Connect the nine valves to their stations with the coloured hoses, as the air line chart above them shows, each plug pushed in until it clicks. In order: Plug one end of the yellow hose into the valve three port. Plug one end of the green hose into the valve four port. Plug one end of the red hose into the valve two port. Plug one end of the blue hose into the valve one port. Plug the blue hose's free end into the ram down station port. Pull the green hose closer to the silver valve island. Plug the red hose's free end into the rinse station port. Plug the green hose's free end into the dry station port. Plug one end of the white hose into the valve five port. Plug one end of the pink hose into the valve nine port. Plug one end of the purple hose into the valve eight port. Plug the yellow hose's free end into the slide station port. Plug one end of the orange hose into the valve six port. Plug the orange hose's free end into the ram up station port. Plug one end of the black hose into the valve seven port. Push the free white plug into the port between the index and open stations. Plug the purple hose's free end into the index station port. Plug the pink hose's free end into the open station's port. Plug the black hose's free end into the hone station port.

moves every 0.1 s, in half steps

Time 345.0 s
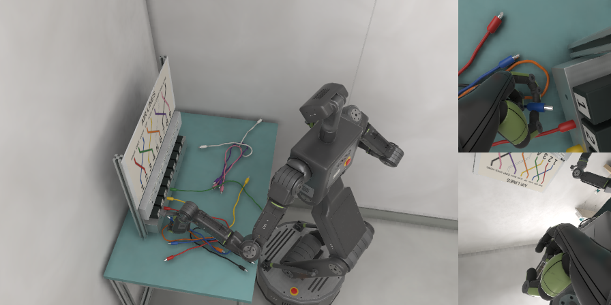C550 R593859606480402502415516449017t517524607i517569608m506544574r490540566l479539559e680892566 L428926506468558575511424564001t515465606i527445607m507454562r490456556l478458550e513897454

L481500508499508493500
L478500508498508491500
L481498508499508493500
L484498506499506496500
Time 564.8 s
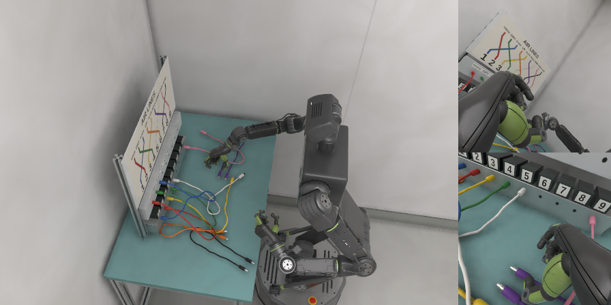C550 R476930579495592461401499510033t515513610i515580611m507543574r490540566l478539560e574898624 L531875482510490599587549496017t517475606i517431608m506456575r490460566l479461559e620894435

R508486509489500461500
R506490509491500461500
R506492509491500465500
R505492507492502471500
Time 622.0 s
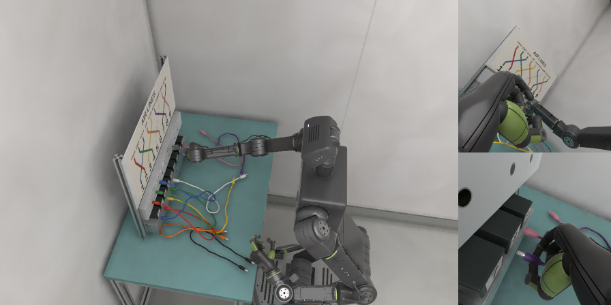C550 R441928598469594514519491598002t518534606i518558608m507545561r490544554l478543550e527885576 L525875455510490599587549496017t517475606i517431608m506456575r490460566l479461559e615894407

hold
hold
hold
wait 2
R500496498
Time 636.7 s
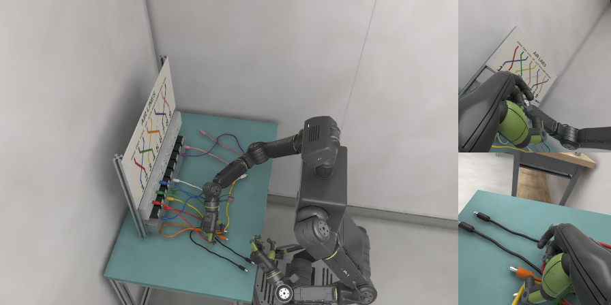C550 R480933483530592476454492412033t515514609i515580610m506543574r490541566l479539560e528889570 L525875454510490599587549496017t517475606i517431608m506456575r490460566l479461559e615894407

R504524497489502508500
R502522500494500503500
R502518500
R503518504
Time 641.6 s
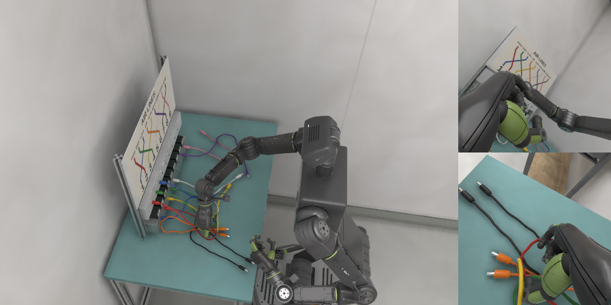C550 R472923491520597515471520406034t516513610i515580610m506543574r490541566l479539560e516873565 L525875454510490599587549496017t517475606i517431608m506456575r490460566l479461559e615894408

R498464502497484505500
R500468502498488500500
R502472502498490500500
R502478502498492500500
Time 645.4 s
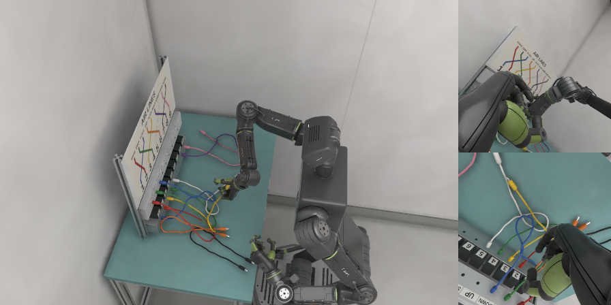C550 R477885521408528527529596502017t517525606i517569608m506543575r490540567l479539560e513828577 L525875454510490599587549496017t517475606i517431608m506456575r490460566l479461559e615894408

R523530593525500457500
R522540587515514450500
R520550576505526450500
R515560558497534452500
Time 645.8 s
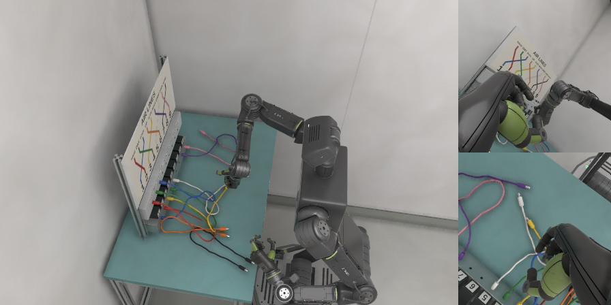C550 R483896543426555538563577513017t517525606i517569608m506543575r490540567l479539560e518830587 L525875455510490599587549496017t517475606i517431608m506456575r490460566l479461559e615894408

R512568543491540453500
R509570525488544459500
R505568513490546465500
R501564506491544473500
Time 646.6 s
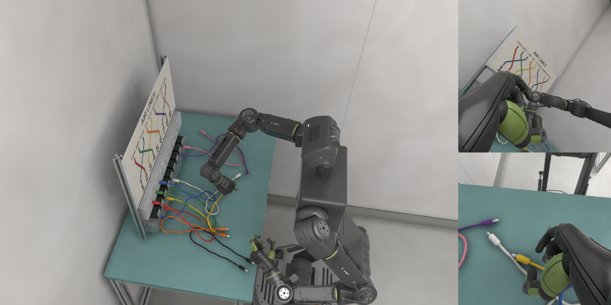C550 R487923551485582555583541462017t517525606i517569608m506543575r490540567l479539560e516849584 L525875455510490599587549496017t517475606i517431608m506456575r490460566l479461559e615894408

R500520502499516494500
R502510502500510498500
hold
hold
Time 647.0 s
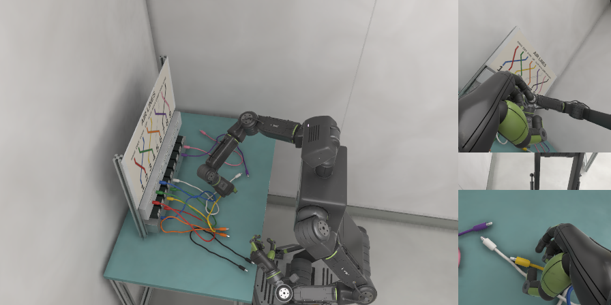C550 R488927552495582556580538453017t517525606i517569608m506543575r490540567l479539560e516852583 L525875455510490599587549496017t517475606i517431608m506456575r490460566l479461559e615894408

hold
hold
R500498500
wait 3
R498504502494498489500
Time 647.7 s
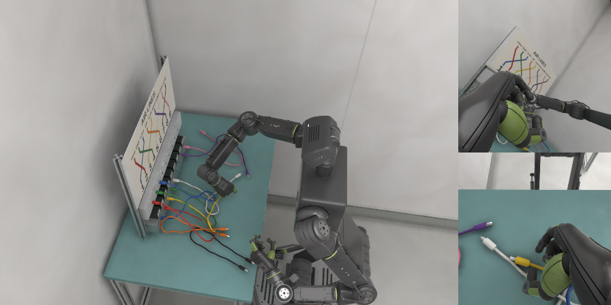C550 R488927552495583556580537453017t517525606i517569608m506543575r490540567l479539560e516852583 L525875455510490599587549496017t517475606i517431608m506456575r490460566l479461559e615894408

R497508505485498476500
R497512507480496469500
R495512507479496465500
R497512507482496469500
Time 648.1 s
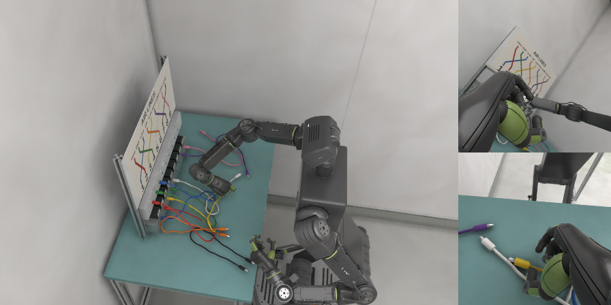C550 R487930552515589544587510451017t517525606i517569608m506543575r490540567l479539560e515857577 L525875455510490599587549496017t517475606i517431608m506456575r490460566l479461559e615894408

R497508505485498476500
R498504502494498487500
hold
R502498502500500500500
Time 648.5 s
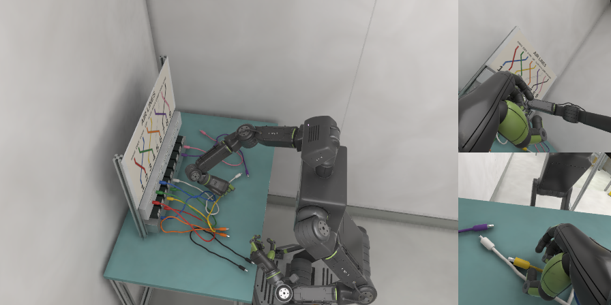C550 R487931552522589540588500452017t517525606i517569608m506543575r490540567l479539560e514861572 L525875454510490599587549496017t517475606i517431608m506456575r490460566l479461559e615894408

hold
R503500504t501501500i500499500
R505506507502500500500t501505499i501495498m500500499r500500499l500500499
R508512511502498500500t500503500i500498500l500499500
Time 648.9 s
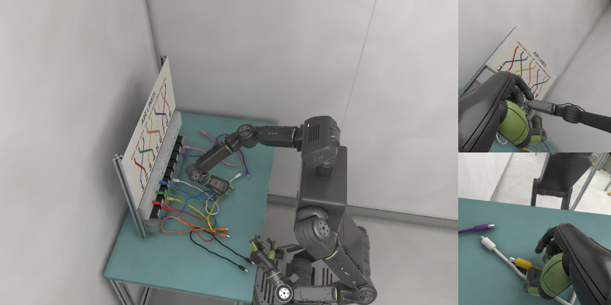C550 R488932553522589540588500452013t517527606i518566607m506543574r490540566l479539559e514861572 L525875455510490599587549496017t517475606i517431608m506456575r490460566l479461559e615894408

R511518514502498500500t500506498i501494497m500500498r500500498l500500499
R513522514504498499500t500499500i500500501m500500501r499500500l501500500
R510526510t501503498i501495498m500500499r500500499l500500499
R505524505t500498501i499503501m500500501r500500501l500500501
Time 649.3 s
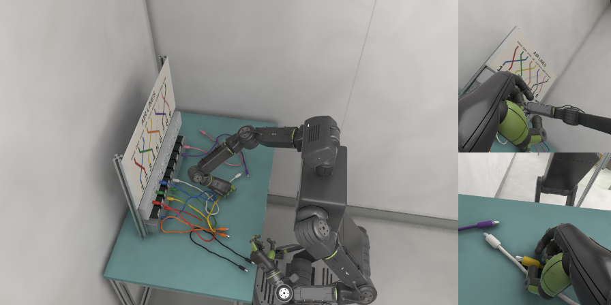C550 R490937556522588542588500453009t518530605i518563606m506543573r490540565l479539559e515864573 L525875455510490599587549496017t517475606i517431608m506456575r490460566l479461559e615894408

R502520502t500498501
R502514500
Ri500501501
Rt498498502
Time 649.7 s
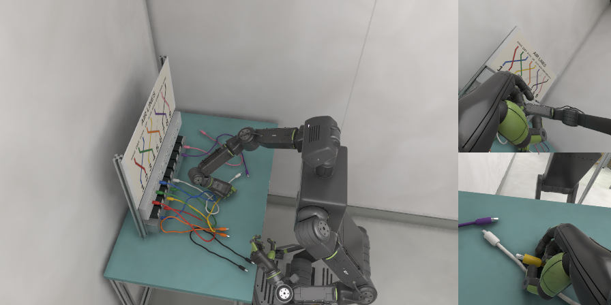C550 R490939556522588542588501453011t519529605i517567608m506543574r490540566l478539560e515866572 L525875454510490599587549496017t517475606i517431608m506456575r490460566l479461559e615894408

R500504502t498498502
Rt497497502
Rt497497502
hold
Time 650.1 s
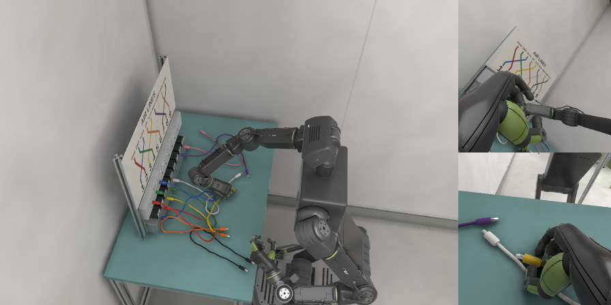C550 R490939556522588542588501453011t519529605i518567608m506543574r490540566l478539560e515865572 L525875454510490599587549496017t517475606i517431608m506456575r490460566l479461559e615894408

Rt496496503
Rt497502502i500495500
Rt498503501
R500502502t499503500i501495500
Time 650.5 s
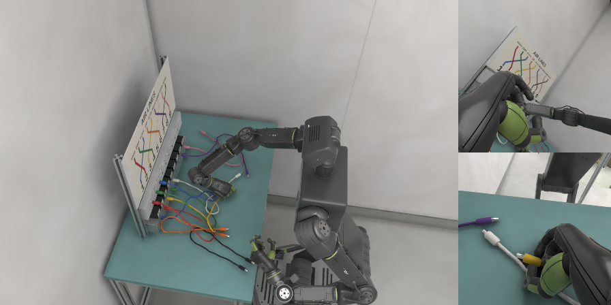C550 R489939556521588542588501453008t519530606i518563608m506543574r490540566l478539560e515865572 L525875454510490599587549496017t517475606i517431608m506456575r490460566l479461559e615894408

R502502502t499503500i501495500
Ri501495500
Rt498503501i500495500
Rt499500500i500499499
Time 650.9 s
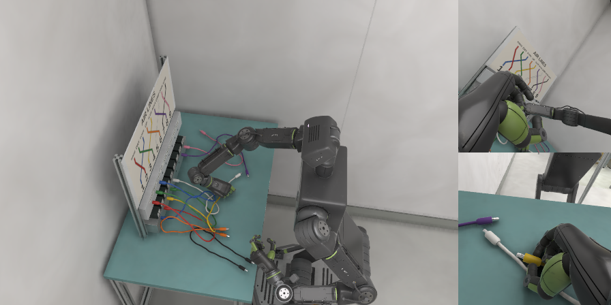C550 R489939556522588542588501453004t519532607i518558609m506543574r490540566l478539560e515865572 L525875454510490599587549496017t517475606i517431608m506456575r490460566l479461559e615894408

Rt500510495i502490494m500500499r500500498l501500498
Rt501520488i504481487m500500497r500500497l501500497
Rt502527483i505476482
Rm500500497r500500497l501500497
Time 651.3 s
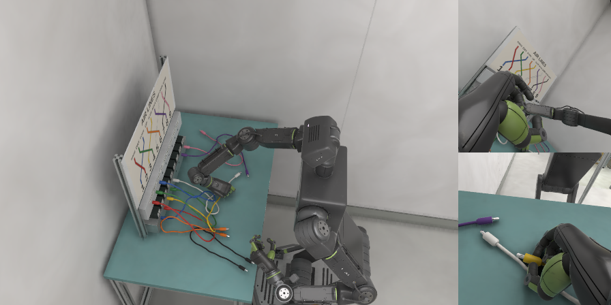C550 R489939556522588542588501453002t519533606i519557608m506543571r490540563l479539557e515865572 L525875455510490599587549496017t517475606i517431608m506456575r490460566l479461559e615894408

Rm500500497r500500497
R504500499t503526483i506476481m500500497l501500498
R504494499i506475481m500500497r500500497l500500498
R504486499e497486507
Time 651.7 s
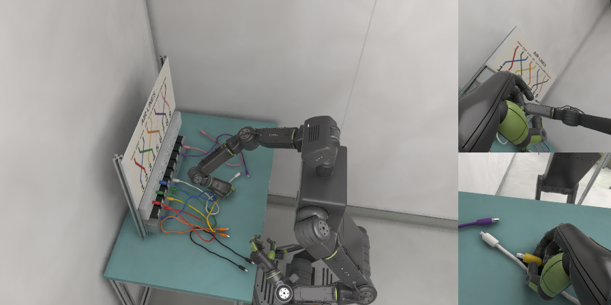C550 R489938556522588542588500453001t519534606i518558608m506543568r490540561l479539555e515865572 L525875455510490599587549496017t517475606i517431608m506456575r490460566l479461559e615894408

R502474502t503526481m500500497r500501497l500500498
R502464502
R502454500i506474480m500500497r500501498l500501498
R502450500
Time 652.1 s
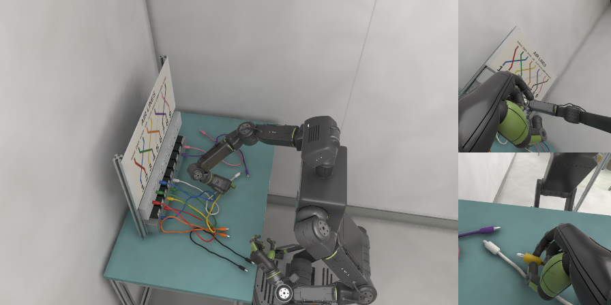C550 R490930556522588542588500453001t518535606i518558609m506543565r490541558l479540552e515861575 L525875455510490599587549496017t517475606i517431608m506456575r490460566l479461559e615894407

R500456502
R502464502m500501499r499501499l500501499e498472511
R502478502e494478503
hold
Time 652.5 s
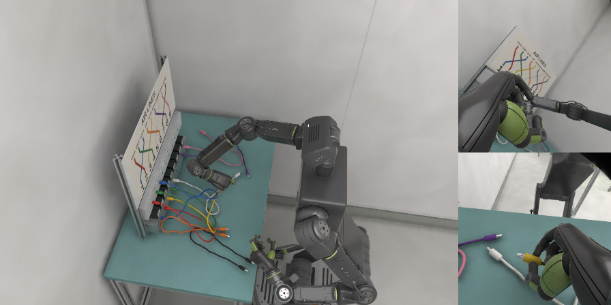C550 R490924556522588542588500453001t518535606i518558609m506544563r490542556l478541551e514855578 L525875455510490599587549496017t517475606i517431608m506456575r490460566l479461559e615894407

Ri506474479m500501499r500502499l500501499
hold
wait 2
R502494502503506506500
R500488502506514511500
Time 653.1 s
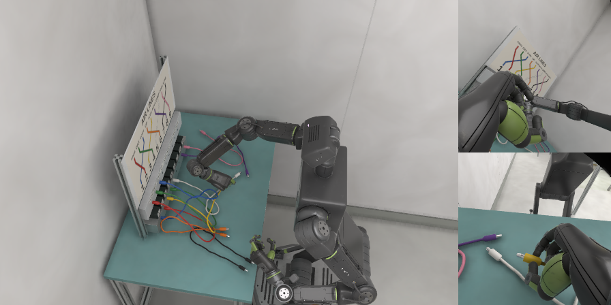C550 R490924556522588542587502452002t518535606i518558609m506545562r490543556l478542550e515855579 L525875455510490599587549496017t517475606i517431608m506456575r490460566l479461559e615894407

R501482504509518515500
R501480504510524519500
R501476504510530523500
R501472506511536524500
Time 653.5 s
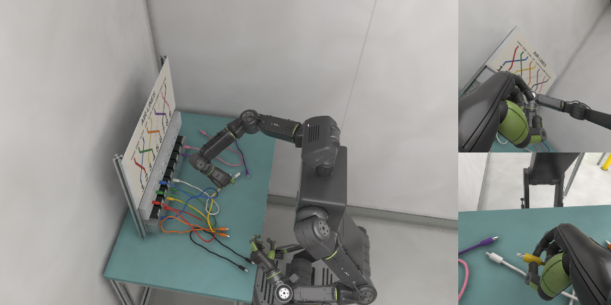C550 R489920557517587545576517438002t518535606i518558609m506545562r490543556l478542550e518851586 L525875455510490599587549496017t517475606i517431608m506456575r490460566l479461559e615894408

R501468508509544529500
R501466508509552529500e537464556
R501466508507556525500e538466552
R501466506504558524500e539472548
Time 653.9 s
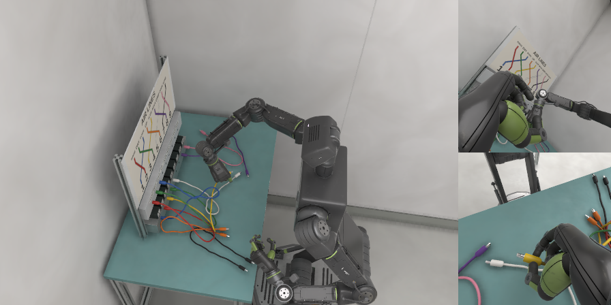C550 R489913558516588546543535417002t518535606i518558609m506545562r490543556l478542550e525844597 L525875455510490599587549496017t517475606i517431608m506456575r490460566l479461559e615894408

R501466508502560522500
R501466508501562518500
R501468508499562514500
R501466508495562515500
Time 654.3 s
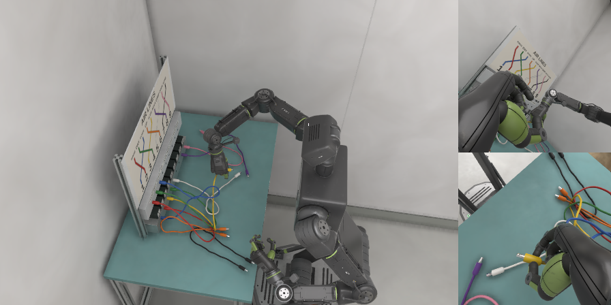C550 R489907560522590538497539408002t518535606i518558609m506545562r490543556l478542550e535839607 L525875455510490599587549496017t517475606i517431608m506456575r490460566l479461559e615893408

R501466508492564514500e552482537 Le500502500
R501466508492564510500
R499466506489562508500
R497466505487562508500
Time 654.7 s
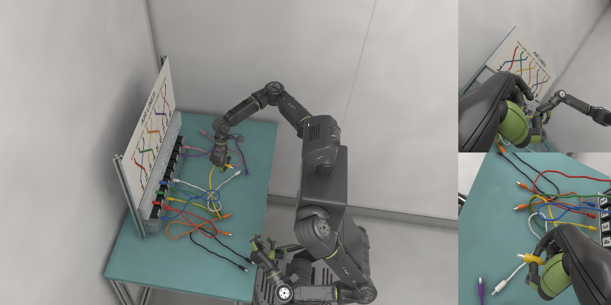C550 R489900561528594519451531419002t518535606i518558609m506545562r490543556l478542550e546836615 L525875455510490599587549496017t517475606i517431608m506456575r490460566l479461559e615893408

R497466507487562508500
R495464507487562506500
R493462505485560507500
R491460504485558509500
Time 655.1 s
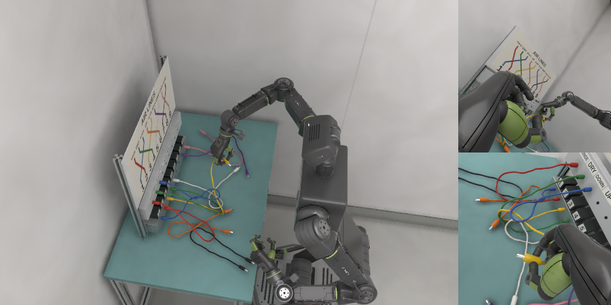C550 R488892561526597497418520447002t518535606i518558609m506545562r490543556l478542550e556835620 L525875455510490599587549496017t517475606i517431608m506456575r490460566l479461559e615893408

R486460503484558511500e541486513
R484460501484556511500e532486508
R480460500486554511500
R474458501486552513500
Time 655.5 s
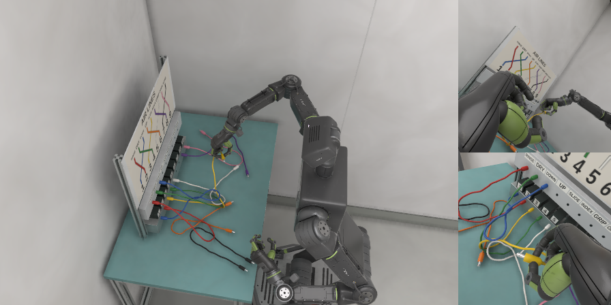C550 R484884561512597477402508484002t518535606i518558609m506545562r490543556l478542550e564833622 L526875455510490599587549496017t517475606i517431608m506456575r490460566l479461559e615894407

R469462500484550513500
R465464498484550513500
R461474499482550511500
R459486497479550508500
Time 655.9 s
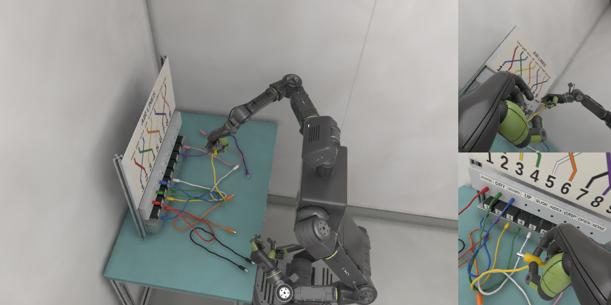C550 R476876561491593464402498521002t518535606i518558609m506545562r490543556l478542550e563833622 L526875455510490599587549496017t517475606i517431608m506456575r490460566l479461559e615894407

R458502495478550502500
R458516493475550496500
R460526493472550493500
R464530492470552489500
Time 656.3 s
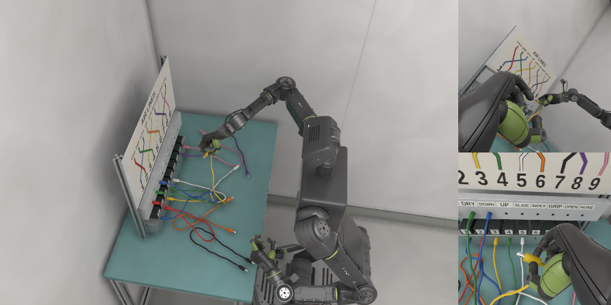C550 R467878559478587455414505551002t518535606i518558609m506545562r490543556l478542550e556835619 L526875455510490599587549496017t517475606i517431608m506456575r490460566l479461559e615894407

R466532492467552488500e456506480
R466532492467552486500
R466530494467554484500
R466528494464552482500
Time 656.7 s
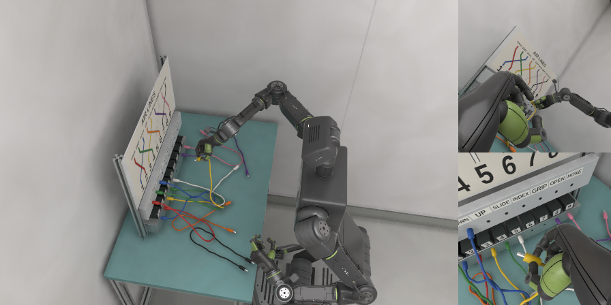C550 R458886557465576445445531578002t518535606i518558609m506545562r490543556l478542550e546837615 L525875455510490599587549496017t517475606i517431608m506456575r490460566l479461559e615894407

R464524494464552482500
R463524497464552480500
R461522497462550481500
R459518497464546480500
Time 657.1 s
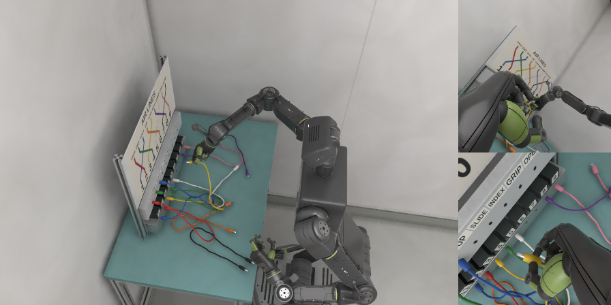C550 R449891556452565441483559579002t518535606i518558609m506545562r490543556l478542550e538841609 L525875455510490599587549496017t517475606i517431608m506456575r490460566l479461559e615894407

R459514499467542484500e467506474
R459514499471536485500e471506475
R456512502480524489500
R456514502487514494500
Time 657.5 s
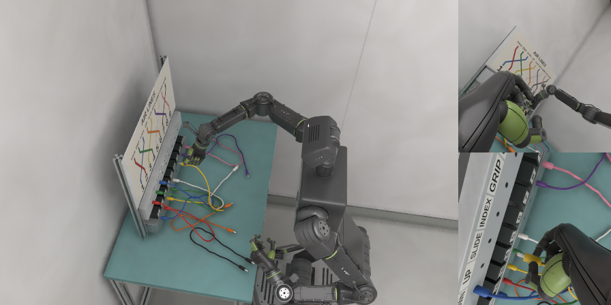C550 R441894556444558441508575566002t518535606i518558609m506545562r490543556l478542550e531844603 L525875455510490599587549496017t517475606i517431608m506456575r490460566l479461559e615894408

R462512501
R469506500
R484502499
R498500500502500500500
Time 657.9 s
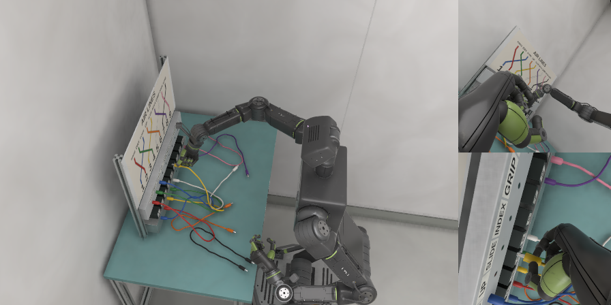C550 R433897556443557441512577563002t518535606i518558609m506545562r490543556l478542550e527845599 L525875455510490599587549496017t517475606i517431608m506456575r490460566l479461559e615894408

R502498502
hold
hold
R496496501500498500500
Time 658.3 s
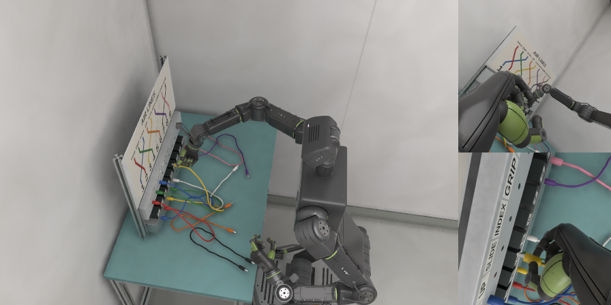C550 R433897557443558441512576563002t518535606i518558609m506545562r490543556l478542550e527845599 L525875455510490599587549496017t517475606i517431608m506456575r490460566l479461559e615894408

R488496502500496498500
R483496505499496496500
R481498506499496496500
R485496505499496496500
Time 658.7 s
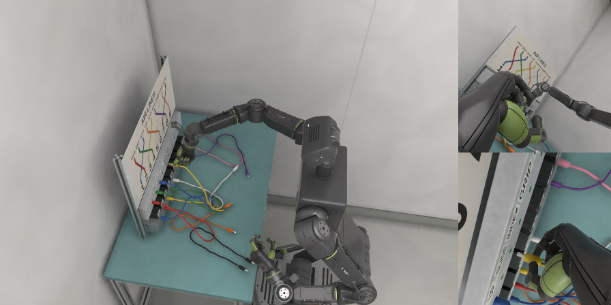C550 R429897558446559439512576563002t518535606i518558609m506545562r490543556l478542550e524845596 L525875455510490599587549496017t517475606i517431608m506456575r490460566l479461559e615894408

R489496504
R494496503500498500500
hold
hold
R500498500
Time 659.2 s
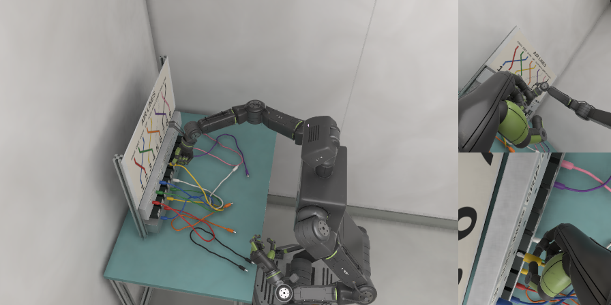C550 R428896558448559438512577563002t518535606i518558609m506545562r490543556l478542550e523846594 L525875455510490599587549496017t517475606i517431608m506456575r490460566l479461559e615894408

R496498499
R494498499
R494498501
R494498501
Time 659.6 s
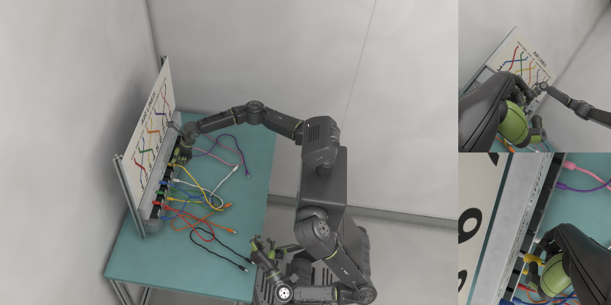C550 R426896558448559438512576563002t518535606i518558609m506545562r490543556l478542550e522846593 L525875455510490599587549496017t517475606i517431608m506456575r490460566l479461559e615894408

R494498501
hold
hold
hold
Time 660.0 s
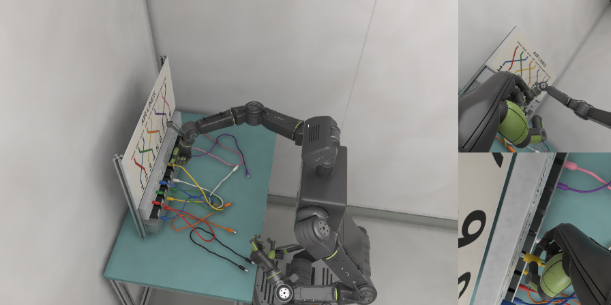C550 R425897558448559439512577563002t518535606i518558609m506545562r490543556l478542550e521846592 L525875455510490599587549496017t517475606i517431608m506456575r490460566l479461559e615894408

hold
R496496501500498500500
R491496504498496498500
R489496504492496499500
